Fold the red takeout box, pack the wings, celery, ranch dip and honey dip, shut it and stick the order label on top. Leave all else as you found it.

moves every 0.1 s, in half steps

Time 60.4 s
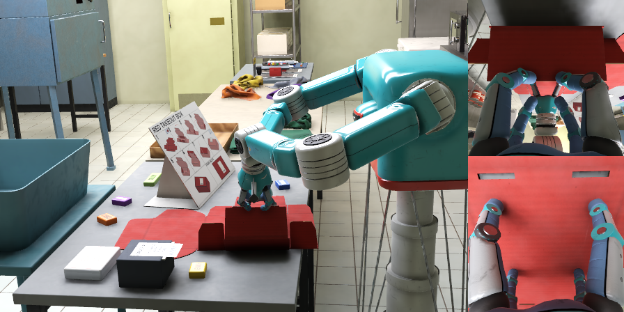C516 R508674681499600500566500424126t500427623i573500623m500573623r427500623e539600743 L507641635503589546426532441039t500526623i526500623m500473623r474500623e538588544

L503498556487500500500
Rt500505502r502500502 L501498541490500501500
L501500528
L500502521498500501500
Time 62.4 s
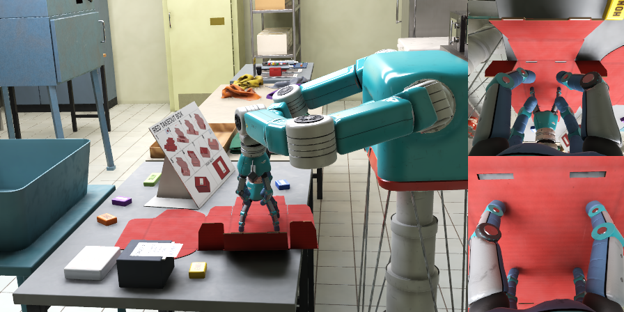C516 R509673681500600500566500425123t500432624i567500624m500569624r431500623e539599744 L506636626501598519426514435044t500529623i528500624m500472623r472500623e533579548

R500472513 L502504533493500501500t500520500i520500500m500480500r479500500
R501478520500498500500t500508499i491500499m500490499r511500499 L504502533493500501500t500525500i526500500m500474500r474500500
R503478519t500505500i490500500m500489500r512500500 L506504532494500500500t500526500i528500500m500472500r472500500e481496537
R501472517t500505500i489500500m500488500r513500500 L503504531494500500500t500527500i528500499m500472500r472500500
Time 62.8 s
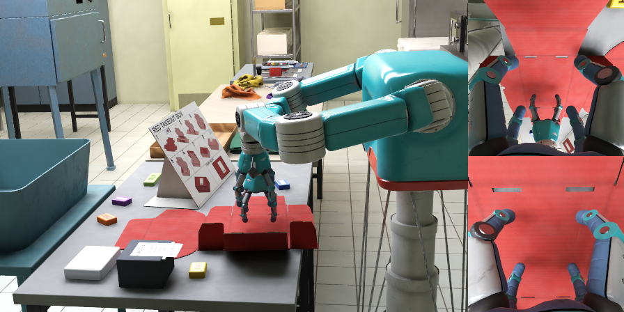C516 R508669685500600500566500425101t500442623i556500623m500556623r445500623e539597748 L507637632501599515426511434094t500554624i553500625m500447624r447500624e529579556

R507474518t500505500i489500500m500488500r513500500 L502504530493500501500m500480499
R513478521t500507500i489500500m500489500r512500500 L503504531493500501500t500510499m500490499r490500499
R517480523t500508500i488500500m500488500r512500500 L503506531493500501500i504500499
R517480523500498500500t500509500i488500500m500488500r512500500 L503506531496500501500
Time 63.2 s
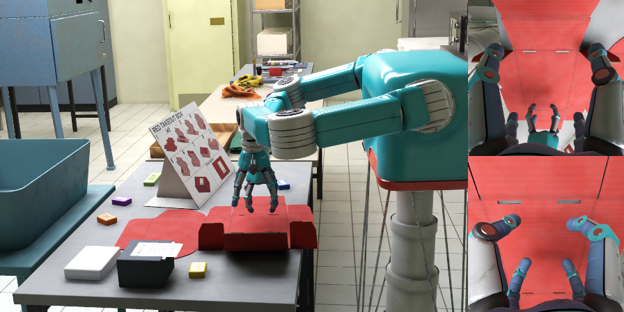C516 R511664690500600500566500425076t500451624i541500623m500541623r461500623e540594753 L507639640501600509425507434126t500573623i572500623m500427623r428500623e525579565

R517482523t500509500i488500500m500488500r512500500 L503504531496500501500
R517482523t500508500i488500500m500488500r510500500 L505504530493500501500
R519486526t500511500i494500500m500495500r505500500 L503508529493500501500
R522490526t500512500i494500500m500494500r504500500 L502512527496500501500
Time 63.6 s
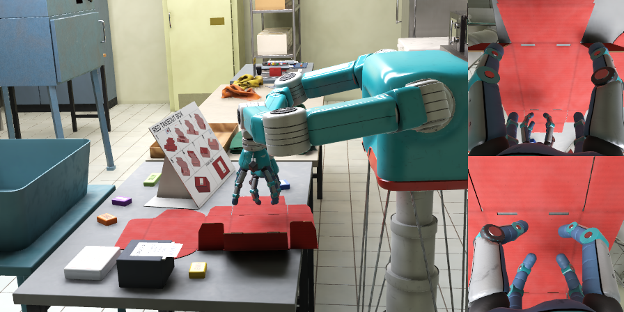C516 R515661695500600500567500426053t500463624i530500624m500530623r472500623e542591759 L507641647501600504426503433126t500573623i573500623m500427623r428500623e523580573

R522490526t500512500m500497500r502500500 L504514526497500500500
R521490524t500512496i479500493m500479493r519500493 L504516523496500501500
R521492524t500504500i499500500m500499500r501500500 L504516523496500501500
R524492525t500501500r497500501 L502516524497500500500
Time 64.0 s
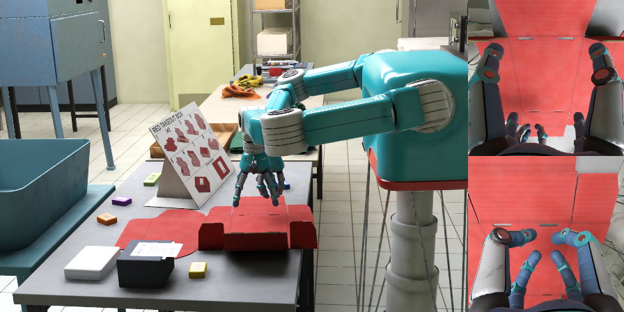C516 R519659701500600500567500426033t500474622i520500622m500520621r480500621e544590766 L507645652500600501426501433126t500573623i573500623m500427623r428500623e522582580

R524492525 L503518521497500500500
R522492526i504500501 L503522519
R522492526 L503524513498500501500
R524494525498500501500 L502526509
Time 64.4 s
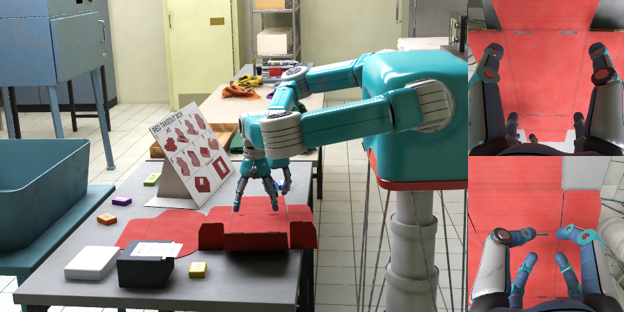C516 R524658706500600500567500426040t500473623i526500623m500527623r474500623e548589772 L507650655500600500425500433126t500573623i573500623m500427623r428500623e522585586

R524498525 L502528509
R525502523497500500500 L502528509
R524506522 L501528507
R523508520497500500500 L502528506
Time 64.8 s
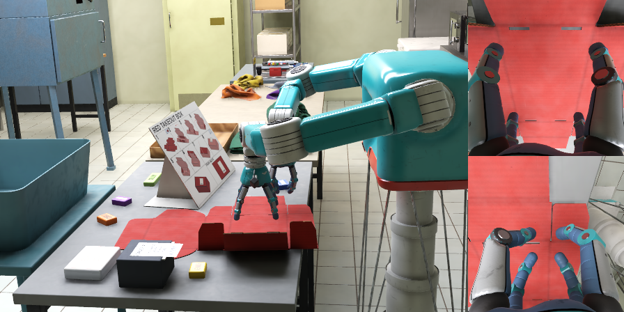C516 R528659711500600498567499426040t500473623i526500623m500527623r474500623e553588778 L507656657500600500425500433126t500573623i573500623m500427623r428500623e523589588

R524508522497500500500 L503528503
R525510520497500500500 L501528502
R524514516494500500500e520500520 L501528502
R522520513494500500500 L503528500
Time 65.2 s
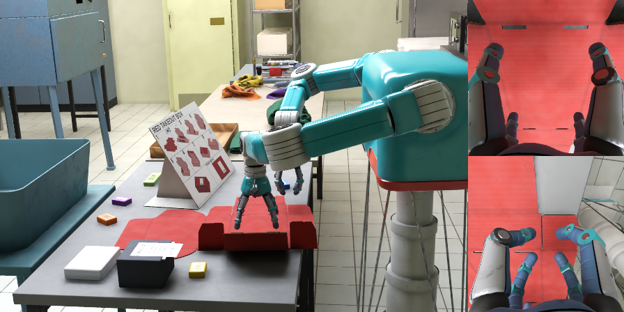C516 R533662715500600495567497426040t500473623i526500623m500527623r474500623e557589783 L508663658500600500425500433126t500573623i573500623m500427623r428500623e524593589

R522522513494500500500 L502528499
R520522512493500501500 L500528500
R520522512 L501526502
R519522510496500501500 L503524500
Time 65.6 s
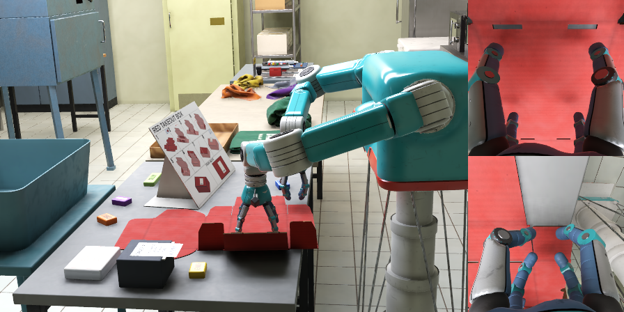C516 R538668718499600491567494426040t500473623i526500623m500527623r474500623e562591787 L508670658500600500425500433126t500573623i573500623m500427623r428500623e525597591

R512524508493500501500 L502522499
R504526505490500501500 L502522499e502506506
R501526502490500501500 L503522500
R501524502490500501500 L501518502
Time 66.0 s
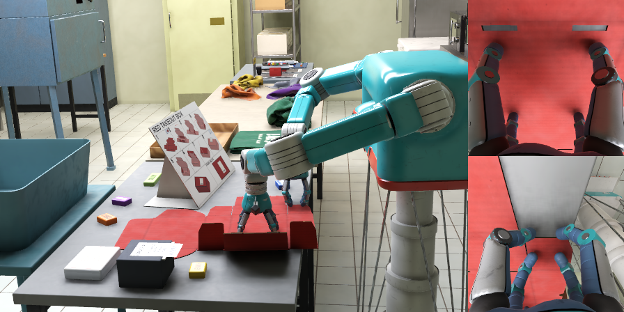C516 R539674719499599484567489427039t500474623i526500623m500527623r474500623e566594789 L508675658500600500425500433126t500574623i573500623m500427623r427500623e526599592

R503514500 L502512499
Rt500499501 L502512499
R502512499i502500501 Lt500499501i499500501
Lt500498501
R503512497t500498502 Li498500501
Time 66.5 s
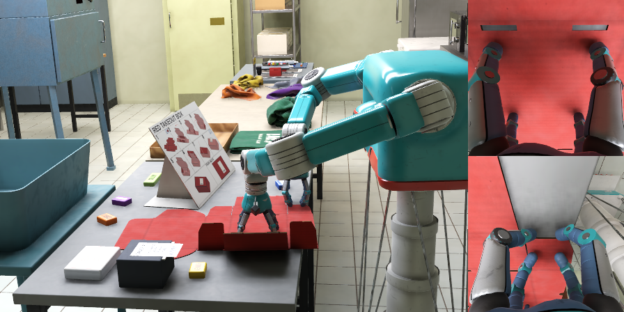C516 R539674719498599483567489427039t500475622i525500622m500527623r474500623e567594789 L508675658500600500425500433126t500574623i574500623m500427623r427500623e526599592

R502512490i503500502 L502518499
R502512480t500497502 L502522499m500501500
R502512475 L502524499
R500514476i503500502 Lt500497500i497500501
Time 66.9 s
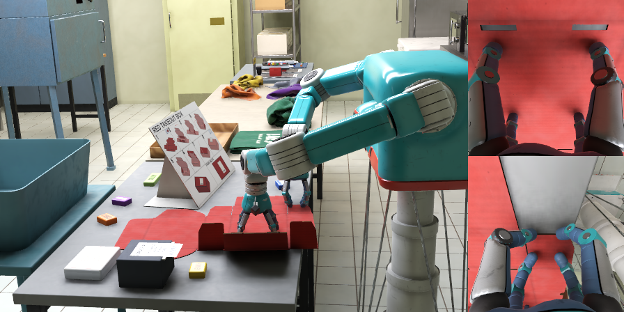C516 R538674717498599484567490427038t500475623i527500622m500527623r474500623e565595788 L507675658500600500425500433126t500574623i574500622m500427623r427500623e526599592

R502514477t500496502 Lt500497501
R503514479493500498500 Li496500502m500502501
L504522499499498498500
Ri498500502 Lt500496501i495500502
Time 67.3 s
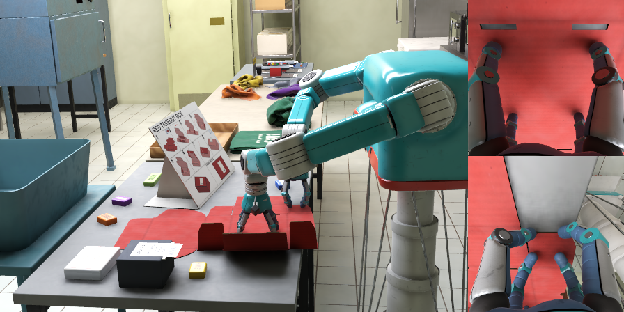C516 R538674716498599485567490427039t500474623i530500623m500527623r474500623e564595787 L507675658500600500425500434126t500574623i575500622m500426622r427500623e526599592

R504514483490500498500 Li495500502
R504512489477500498500i497500502 Li494500502m500503501
R505512493463500500500 Lt500496502i494500503m500503502
R506512495457502499500t500496501i496500501
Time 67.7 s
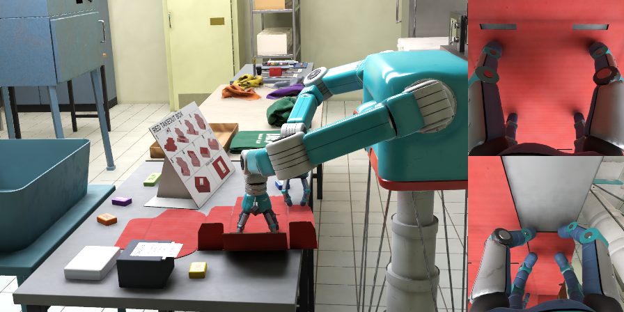C516 R538673717498596474568482429040t500474623i530500623m500527623r474500623e569594791 L507675658500600500425500434126t500574622i575500622m500426622r427500623e526599592

R505512493457502499500i495500501 Li493500503
R505510493457502499500
R505506493459502501500i494500501 Lt500495502m500504501
R505500493466502500500 Li493500502
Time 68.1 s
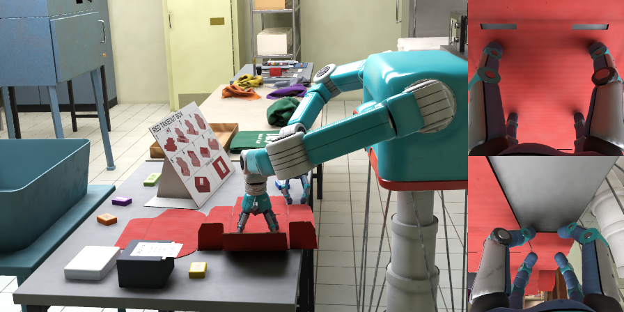C516 R539672718497584446568462437040t500473623i529500624m500527623r474500623e578593797 L507675658500600500425500434126t500574623i574500623m500426623r427500623e526599592

R503494495473502499500i494500501 Li493500503
R501488492479502500500t500498501i493500500 Li492500503m500504502
R499484490484502500500
Rt500502499i491500498 Lt500494502
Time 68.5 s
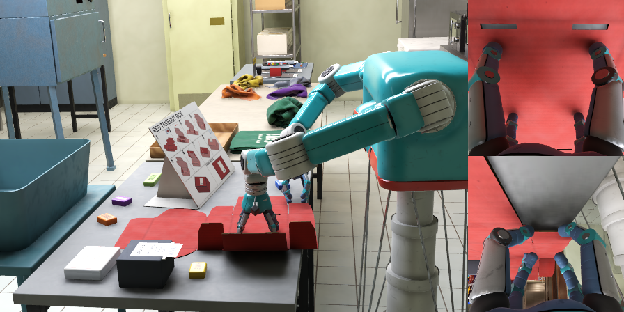C516 R539670718496578438568456441043t500470624i530500625m500527623r474500623e582593799 L507675658500600500425500434126t500573623i574500623m500426623r427500623e526599592

R501494489494500500500t500503499 Lt500494503i491500504
Ri490500497 Lm500505502r500500501
Ri490500497
R500494487i489500497 Li491500503
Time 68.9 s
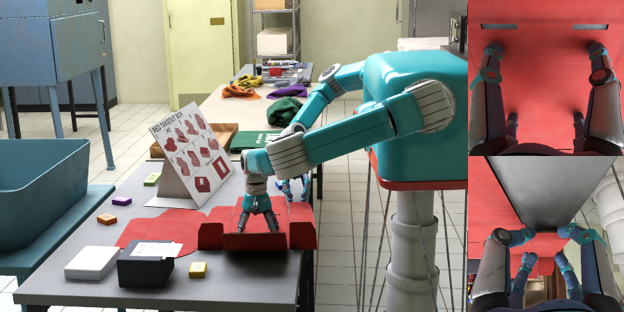C516 R539669718497577437568456442040t500473623i529500624m500527623r474500623e583593799 L508675658500600500425500434126t500573624i574500623m500427623r427500624e526599592

R499480480493502498500i489500497 Lt500494502i490500503
R498466473490502501500i489500497
R497458466496502501500i489500496e485482497 L503524500m500505502
R496458461504500499500i488500496
